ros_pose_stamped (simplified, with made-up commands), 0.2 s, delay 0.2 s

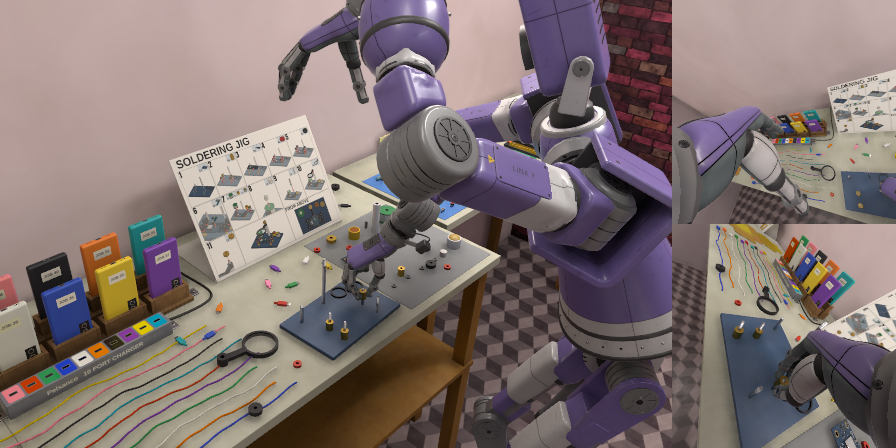R 404 -44 44, 0 -1 -100, 96 27 0, 8, tips 16 34 124, 24 57 125, 6 57 125, -10 42 57. L 464 111 541, 0 0 -100, -100 0 0, 96, tips 15 12 123, 21 -106 124, 4 -106 125, -13 -107 122. Base. Camera 281 1041 877, 14 -84 -52, -98 -19 3
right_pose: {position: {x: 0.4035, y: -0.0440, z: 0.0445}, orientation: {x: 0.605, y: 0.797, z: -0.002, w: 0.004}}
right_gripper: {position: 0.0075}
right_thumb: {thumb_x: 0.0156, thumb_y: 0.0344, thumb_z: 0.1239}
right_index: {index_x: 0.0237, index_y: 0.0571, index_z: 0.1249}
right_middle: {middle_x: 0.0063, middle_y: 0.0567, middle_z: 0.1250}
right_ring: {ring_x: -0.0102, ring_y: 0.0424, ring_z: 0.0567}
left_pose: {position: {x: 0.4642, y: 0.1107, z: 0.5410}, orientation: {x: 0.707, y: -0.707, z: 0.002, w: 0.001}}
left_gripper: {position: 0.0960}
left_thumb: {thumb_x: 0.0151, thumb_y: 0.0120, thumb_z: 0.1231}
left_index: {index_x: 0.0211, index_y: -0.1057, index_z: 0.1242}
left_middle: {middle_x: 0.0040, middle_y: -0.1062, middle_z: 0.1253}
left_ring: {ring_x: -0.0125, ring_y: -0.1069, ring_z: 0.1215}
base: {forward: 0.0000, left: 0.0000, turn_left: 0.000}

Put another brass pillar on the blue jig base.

right_pose: {position: {x: 0.4043, y: -0.0443, z: 0.0334}, orientation: {x: 0.605, y: 0.796, z: -0.002, w: 0.004}}
right_gripper: {position: 0.0000}
right_thumb: {thumb_x: 0.0155, thumb_y: 0.0414, thumb_z: 0.1220}
right_index: {index_x: 0.0234, index_y: 0.0536, index_z: 0.1236}
right_middle: {middle_x: 0.0061, middle_y: 0.0540, middle_z: 0.1240}
right_ring: {ring_x: -0.0102, ring_y: 0.0416, ring_z: 0.0573}
left_pose: {position: {x: 0.4647, y: 0.1106, z: 0.5409}, orientation: {x: 0.707, y: -0.708, z: 0.002, w: 0.001}}
